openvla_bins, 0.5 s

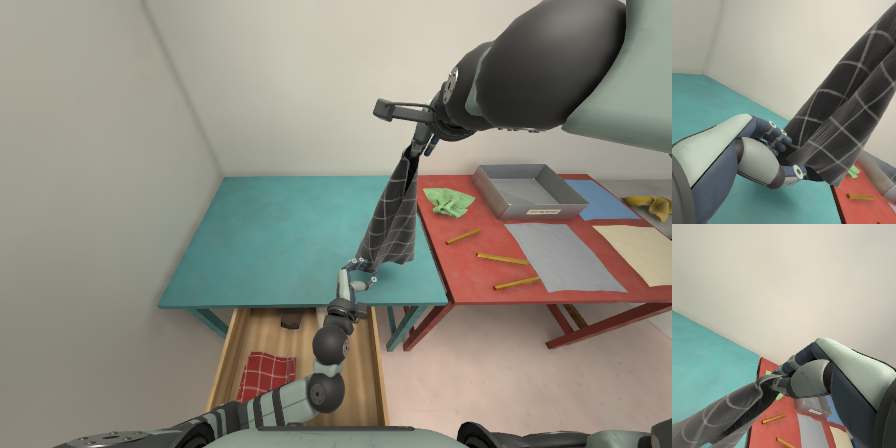R 142 -136 402, -8 41 91, 33 -85 41, 0, tips 12 33 105, 16 42 105, 3 37 105, -11 38 102. L 84 116 565, 82 -27 50, 54 63 -55, 32, tips 13 -17 105, 17 -62 105, 3 -62 105, -10 -63 102. Base. Head 0 48. Camera 1501, 0 -67 -74

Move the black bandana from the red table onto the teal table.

129 128 128 128 128 128 0 128 128 128 128 128 128 128 128 128 128 128 128 147 122 134 128 128 128 100 128 128 128 128 128 128 128 128 128 128 128 128 128 128 128 128 128
